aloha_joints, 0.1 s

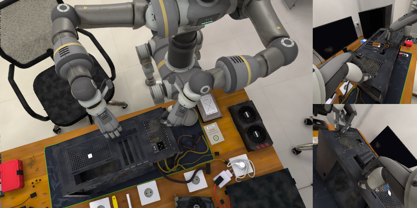R joints 65 106 -40 108 111 -57 -15, 505 -463 335, 0 0 -100, 94 34 0, 16, tips 12 25 104, 17 54 106, 3 54 105, -10 54 102, -23 57 92. L joints 119 -3 -88 86 -102 54 -106, 530 -287 344, -26 -37 -89, -85 53 3, 0, tips 15 -32 105, 14 -48 106, 5 -37 57, -8 -35 50, -18 -34 46. Torso joints 197. Camera 772 -388 1163, -34 11 -93, 30 95 0
[2.078, -0.060, -1.534, 1.503, -1.772, 0.945, -1.843, 0.00, 0.015, -0.032, 0.105, 0.014, -0.048, 0.106, 0.005, -0.037, 0.057, -0.008, -0.035, 0.050, -0.018, -0.034, 0.046, 1.128, 1.843, -0.697, 1.885, 1.941, -0.993, -0.259, 0.20, 0.012, 0.025, 0.104, 0.017, 0.054, 0.106, 0.003, 0.054, 0.105, -0.010, 0.054, 0.102, -0.023, 0.057, 0.092, 0.197]

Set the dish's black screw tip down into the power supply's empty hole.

[2.077, -0.065, -1.538, 1.504, -1.780, 0.942, -1.835, 0.00, 0.015, -0.038, 0.103, 0.015, -0.043, 0.104, 0.005, -0.037, 0.057, -0.008, -0.035, 0.050, -0.018, -0.034, 0.046, 1.127, 1.843, -0.704, 1.887, 1.941, -0.989, -0.262, 0.22, 0.012, 0.024, 0.105, 0.018, 0.055, 0.106, 0.003, 0.054, 0.105, -0.010, 0.054, 0.102, -0.023, 0.057, 0.092, 0.196]
